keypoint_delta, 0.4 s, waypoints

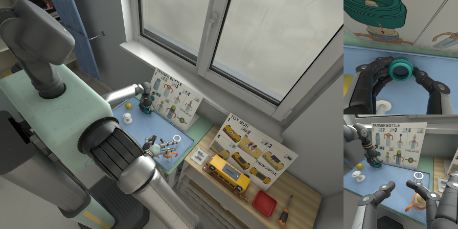R -17 910 520, 27 47 84, 95 0 -31, 24, tips 0 -21 145, 23 102 129, 0 20 146, -23 102 129. L -113 1113 888, 0 100 -1, 79 -1 -61, 49, tips 0 33 144, 23 -24 147, 0 -33 146, -23 -23 147. Base. Camera 1139, 5 79 61, 100 -7 0

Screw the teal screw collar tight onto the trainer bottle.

R500500500495500502504500499t500500500i500500500m500500500r500500500 L500467496489501511512500493t500472490i500517495m500517496r500517495 B500500500
